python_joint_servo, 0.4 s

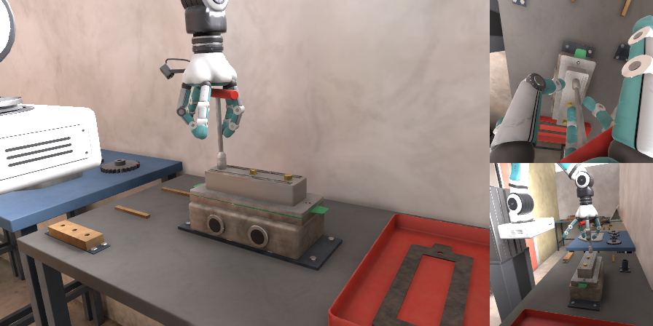R joints 8 10 129 0 41 34, 452 -58 220, 0 0 -100, 74 -67 0, 44, tips 0 -30 147, 113 -37 129, 17 24 147, -17 25 147, -113 -37 129. Torso joints 761. Camera -114 -528 350, 79 55 -27, 56 -83 -4
arm.servo_j([0.148, 0.173, 2.246, -0.004, 0.724, 0.587])
arm.gripper.move(0.044)
arm.move_thumb(0.000, -0.030, 0.147)
arm.move_index(0.113, -0.037, 0.129)
arm.move_middle(0.017, 0.024, 0.147)
arm.move_ring(-0.017, 0.025, 0.147)
arm.move_little(-0.113, -0.037, 0.129)
torso.move(0.761)

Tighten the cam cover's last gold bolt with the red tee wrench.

arm.servo_j([0.134, 0.184, 2.232, 0.000, 0.725, 1.138])
arm.gripper.move(0.043)
arm.move_index(0.116, -0.036, 0.127)
arm.move_middle(0.018, 0.024, 0.147)
arm.move_ring(-0.019, 0.022, 0.146)
